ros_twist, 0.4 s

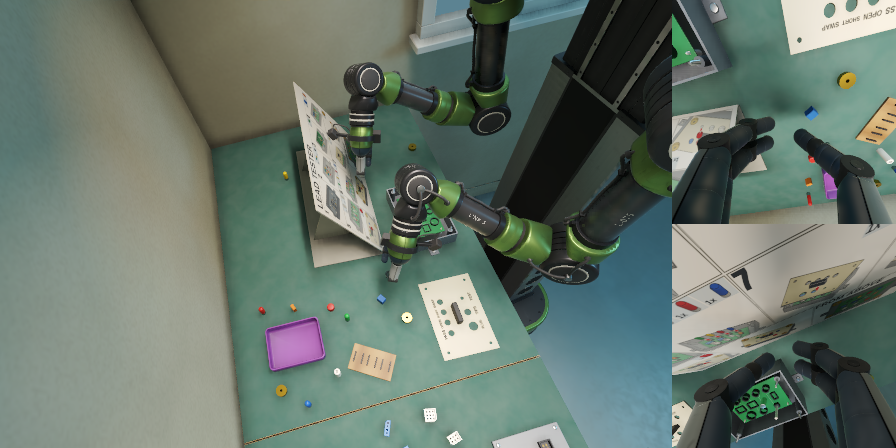R 339 -228 122, 0 0 -100, -50 -86 0, 19, tips 0 -19 145, 12 18 147, -12 18 147. L 399 52 97, 17 -7 -98, 48 88 2, 20, tips 0 19 145, 12 -18 147, -12 -18 147. Base. Camera 592 390 926, -12 -51 -85, -92 38 -9

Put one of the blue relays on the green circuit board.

right_twist: {linear: {x: 0.001, y: 0.000, z: 0.000}, angular: {x: 0.00, y: 0.00, z: 0.00}}
right_gripper: {position: 0.019}
right_thumb: {thumb_x: 0.000, thumb_y: 0.000, thumb_z: 0.000}
right_index: {index_x: 0.000, index_y: 0.000, index_z: 0.000}
right_middle: {middle_x: 0.000, middle_y: 0.000, middle_z: 0.000}
left_twist: {linear: {x: 0.073, y: 0.069, z: -0.067}, angular: {x: 0.09, y: 0.19, z: -1.29}}
left_gripper: {position: 0.020}
left_thumb: {thumb_x: 0.000, thumb_y: 0.000, thumb_z: 0.000}
left_index: {index_x: 0.000, index_y: 0.000, index_z: 0.000}
left_middle: {middle_x: 0.000, middle_y: 0.000, middle_z: 0.000}
cmd_vel: {linear: {x: 0.000, y: 0.000}, angular: {z: 0.000}}
